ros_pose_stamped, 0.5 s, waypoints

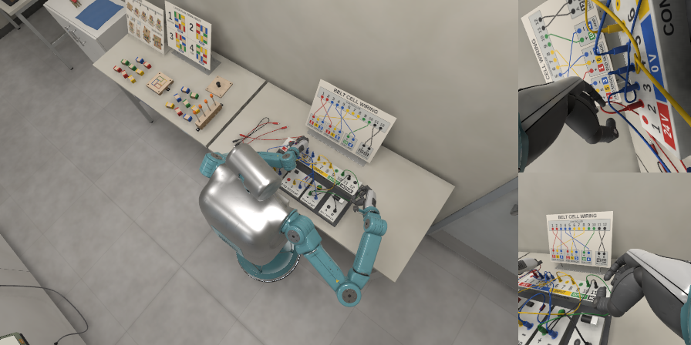R 376 -323 1062, 6 71 -70, 100 -9 0, 9, tips 17 30 106, 18 64 108, 7 44 75. L 501 94 950, 45 72 -53, -85 52 -2, 18, tips 18 -25 112, 16 -71 116, 6 -44 75. Base. Camera -136 -397 2387, 23 34 -91, 62 -77 -13
right_pose: {position: {x: 0.3761, y: -0.3229, z: 1.0615}, orientation: {x: -0.682, y: -0.622, z: -0.284, w: 0.260}}
right_gripper: {position: 0.0087}
right_thumb: {thumb_x: 0.0174, thumb_y: 0.0299, thumb_z: 0.1063}
right_index: {index_x: 0.0177, index_y: 0.0637, index_z: 0.1077}
right_middle: {middle_x: 0.0066, middle_y: 0.0435, middle_z: 0.0745}
left_pose: {position: {x: 0.5007, y: 0.0941, z: 0.9501}, orientation: {x: -0.432, y: 0.762, z: 0.230, w: 0.425}}
left_gripper: {position: 0.0178}
left_thumb: {thumb_x: 0.0178, thumb_y: -0.0247, thumb_z: 0.1120}
left_index: {index_x: 0.0163, index_y: -0.0715, index_z: 0.1157}
left_middle: {middle_x: 0.0064, middle_y: -0.0435, middle_z: 0.0747}
base: {forward: 0.0000, left: 0.0000, turn_left: 0.000}

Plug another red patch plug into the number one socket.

right_pose: {position: {x: 0.3762, y: -0.3230, z: 1.0616}, orientation: {x: -0.682, y: -0.622, z: -0.285, w: 0.260}}
right_gripper: {position: 0.0086}
right_thumb: {thumb_x: 0.0174, thumb_y: 0.0298, thumb_z: 0.1064}
right_middle: {middle_x: 0.0066, middle_y: 0.0436, middle_z: 0.0747}
left_pose: {position: {x: 0.5007, y: 0.0941, z: 0.9498}, orientation: {x: -0.432, y: 0.762, z: 0.230, w: 0.425}}
left_gripper: {position: 0.0713}
left_thumb: {thumb_x: 0.0153, thumb_y: 0.0126, thumb_z: 0.1234}
left_index: {index_x: 0.0153, index_y: -0.1045, index_z: 0.1237}
left_middle: {middle_x: 0.0064, middle_y: -0.0436, middle_z: 0.0747}
